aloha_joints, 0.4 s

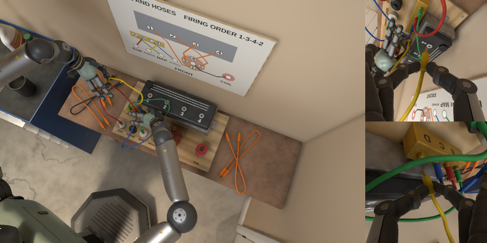R joints 93 20 -103 79 -36 8 11, 684 74 125, 28 61 -74, -82 55 14, 3, tips 0 -4 139, 23 88 141, 0 17 147, -23 87 141. L joints 121 46 -108 80 -68 32 -9, 660 244 309, 25 -44 -86, 79 61 -8, 6, tips 0 8 144, 23 -77 145, 0 -15 146, -23 -76 145. Torso joints 703. Base. Camera 453 -300 1309, 24 18 -96, 59 -81 0
[2.109, 0.802, -1.885, 1.394, -1.191, 0.563, -0.151, 0.05, 0.000, 0.008, 0.144, 0.023, -0.077, 0.145, 0.000, -0.015, 0.146, -0.023, -0.076, 0.145, 1.628, 0.353, -1.804, 1.370, -0.630, 0.146, 0.192, 0.03, 0.000, -0.004, 0.139, 0.023, 0.088, 0.141, 0.000, 0.017, 0.147, -0.023, 0.087, 0.141, 0.703, 0.000, 0.000, 0.000]

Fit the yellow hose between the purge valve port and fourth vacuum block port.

[2.108, 0.803, -1.884, 1.394, -1.189, 0.563, -0.151, 0.00, 0.000, -0.009, 0.134, 0.023, -0.078, 0.145, 0.000, 0.013, 0.131, -0.023, -0.076, 0.145, 1.567, 0.429, -1.766, 1.517, -0.549, -0.085, 0.394, 0.00, 0.000, 0.025, 0.118, 0.023, 0.088, 0.140, 0.000, -0.040, 0.095, -0.023, 0.087, 0.141, 0.704, 0.000, 0.000, 0.000]
